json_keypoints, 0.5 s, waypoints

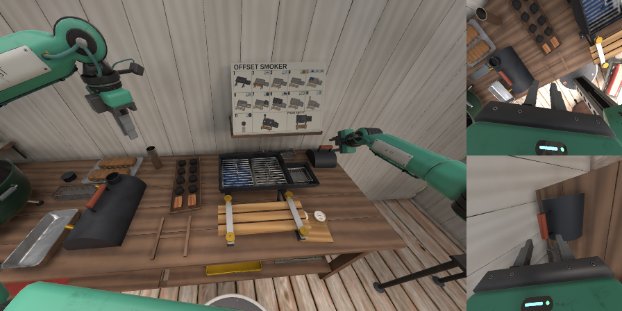R 866 -460 159, 67 13 -74, -73 -11 -68, 48. L 480 337 435, -1 1 -100, -50 -86 0, 24. Base. Head 6 41. Camera 140 9 675, 75 8 -66, 10 -99 0
{"right": {"points": [786.2, -475.9, 247.4, 890.9, -456.6, 182.3, 841.2, -464.2, 136.0]}, "left": {"points": [480.8, 336.7, 555.3, 468.3, 318.3, 435.3, 490.7, 356.5, 435.3]}, "base": [0.0, 0.0, 0.000], "head": [0.103, 0.715]}

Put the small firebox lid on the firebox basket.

{"right": {"points": [835.2, -475.1, 188.5, 943.1, -461.3, 127.4, 894.9, -467.6, 79.2]}, "left": {"points": [480.9, 335.4, 555.1, 468.4, 317.1, 435.1, 490.8, 355.4, 435.1]}, "base": [0.0, 0.1, 0.000], "head": [0.102, 0.716]}
